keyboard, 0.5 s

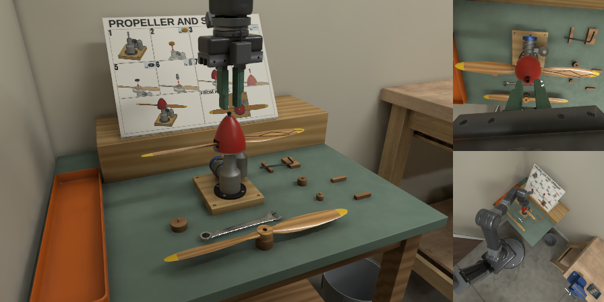R 5 174 607, -1 100 1, 87 1 49, 18. Base. Camera 396, -1 42 91, 100 1 0

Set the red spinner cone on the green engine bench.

> d5 k3 e54 j8 z70
